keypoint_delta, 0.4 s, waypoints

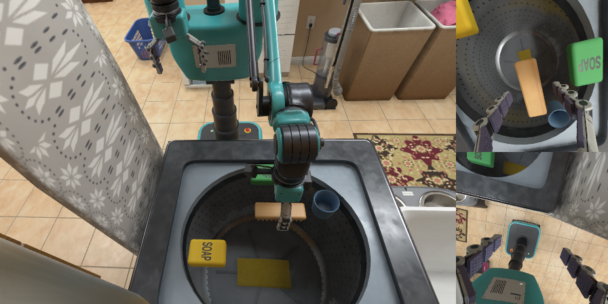R -163 400 617, 0 100 0, -100 0 5, 116. L 94 583 267, 0 100 0, 6 0 100, 86. Camera 629, -6 79 61, 100 7 0

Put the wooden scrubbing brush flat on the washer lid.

R500500500 L500516500
